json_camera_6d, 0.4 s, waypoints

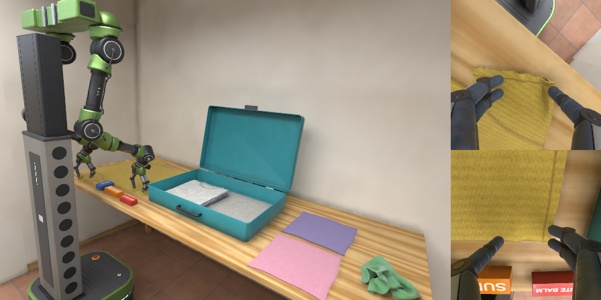R -519 227 1538, -5 97 22, 88 15 -46, 67, tips 0 -43 146, 12 42 147, -12 41 147. L -929 165 1690, -5 97 23, -100 -6 4, 68, tips 0 43 145, 12 -42 147, -12 -42 147. Base. Camera 636, 6 -97 -23
{"right": {"position": [-0.519, 0.227, 1.538], "rotation": [0.480, -0.172, 0.860, 0.876, 0.148, -0.459], "gripper": 0.067, "thumb": [0.000, -0.043, 0.146], "index": [0.012, 0.042, 0.147], "middle": [-0.012, 0.041, 0.147]}, "left": {"position": [-0.929, 0.165, 1.690], "rotation": [-0.048, 0.225, -0.973, -0.998, -0.059, 0.035], "gripper": 0.068, "thumb": [0.000, 0.043, 0.145], "index": [0.012, -0.042, 0.147], "middle": [-0.012, -0.042, 0.147]}, "base": [0.000, 0.000, 0.000]}

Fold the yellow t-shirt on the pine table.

{"right": {"position": [-0.518, 0.228, 1.539], "rotation": [0.490, -0.170, 0.855, 0.871, 0.150, -0.469], "gripper": 0.077, "thumb": [0.000, -0.048, 0.146], "index": [0.012, 0.047, 0.147], "middle": [-0.012, 0.047, 0.147]}, "left": {"position": [-0.928, 0.166, 1.691], "rotation": [-0.048, 0.225, -0.973, -0.998, -0.059, 0.035], "gripper": 0.077, "thumb": [0.000, 0.048, 0.145], "index": [0.012, -0.047, 0.147], "middle": [-0.012, -0.047, 0.147]}, "base": [0.000, 0.000, 0.000]}
